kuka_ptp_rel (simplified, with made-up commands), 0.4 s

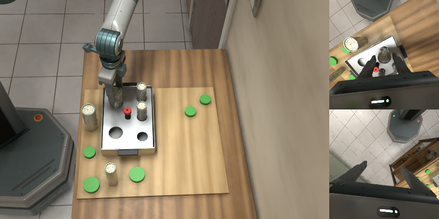R joints 111 58 -89 129 -70 98 -108, 441 -280 322, 0 0 -100, 0 100 0, 128. L joints 95 68 -103 126 -94 82 -91, 469 360 135, 1 0 -100, -50 86 0, 62. Torso joints 741. Base. Camera 1124 -74 1252, -37 39 -85, 68 73 4

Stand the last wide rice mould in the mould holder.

R: PTP_REL {A1 0.14, A2 -0.08, A3 0.07, A4 -0.25, A5 0.19, A6 0.16, A7 -0.11}
L: PTP_REL {A1 3.58, A2 -5.76, A3 2.18, A4 2.39, A5 4.61, A6 2.66, A7 7.80}
L: GRIP(64.8)
SET_torso({t1 -2.0})
